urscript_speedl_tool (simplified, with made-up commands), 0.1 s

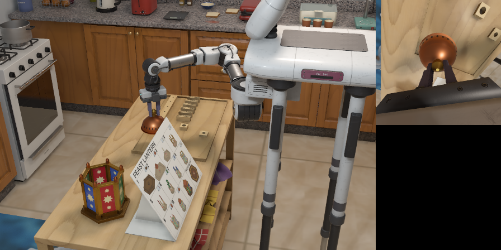R -168 998 1883, 0 100 0, 92 0 38, 25. Base. Camera 1181, -1 49 87, 100 2 0

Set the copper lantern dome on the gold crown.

speedl(in_tool([-0.163, -0.148, -0.084, 0.01, -0.01, -0.11]), a=5)
rq_move(254)
set_base([0.000, 0.000, 0.00])
